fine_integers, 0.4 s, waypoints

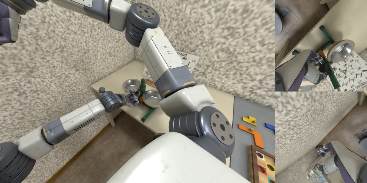R 639 44 1373, 0 100 0, 39 0 -92, 32, tips 15 23 124, 24 71 125, 6 70 125, -10 40 66, -21 39 59. L 398 -366 1008, 3 -100 -1, -5 -1 100, 29, tips 15 -22 124, 24 -68 126, 6 -64 125, -10 -40 66, -21 -39 60. Base. Head -47 44. Camera 106 -60 1425, 49 -53 -69, -74 -68 0
63878,4395,137299,-15482,-3118,-3089,3239,1506,2304,12428,2412,7082,12548,575,7005,12516,-1007,4020,6569,-2142,3918,5948,39769,-36553,100769,15772,-148,691,2933,1463,-2162,12421,2369,-6772,12557,600,-6417,12544,-975,-4026,6603,-2143,-3918,5961,0,0,0,-8264,7678

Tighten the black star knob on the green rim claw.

63863,4408,137297,-15481,-3119,-3090,3260,1435,2262,12430,2409,7079,12550,572,7023,12513,-1013,4019,6554,-2123,3925,5932,39791,-36576,100748,14912,-6111,6601,1163,1551,-2990,12310,2336,-6201,12452,598,-6259,12396,-974,-4025,6192,-2049,-3921,5614,8,-2,0,-8259,7678
